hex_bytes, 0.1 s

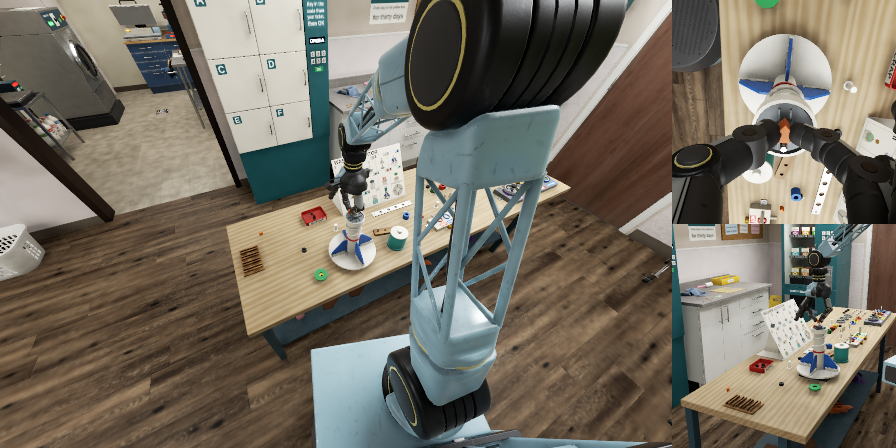R 55 577 614, 1 100 -1, -48 1 88, 5, tips 0 -15 175, 30 101 174, 0 14 177, -30 100 175. Base. Camera 877, 0 73 68, 100 0 0

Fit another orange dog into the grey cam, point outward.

80180D84C8878077E8FFF800800800800800800800800800800800800800800800
